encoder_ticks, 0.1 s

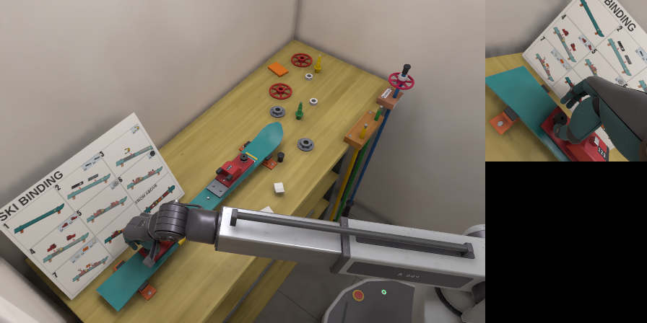R joints -15 96 240 -13 -62 22, 853 188 78, 0 0 -100, 100 -8 0, 40, tips 13 17 123, 24 72 123, 7 72 123, -8 32 78, -18 32 70. Torso joints 550. Base. Camera 456 515 1019, 21 -58 -79, -94 -35 0
1880,3143,240,1896,1347,2299,40,13,17,123,24,72,123,7,72,123,-8,32,78,-18,32,70,550,0,0,2048

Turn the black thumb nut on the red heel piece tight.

1877,3143,244,1894,1347,2303,25,17,26,122,24,71,123,7,72,123,-8,31,77,-18,33,70,550,0,0,2048
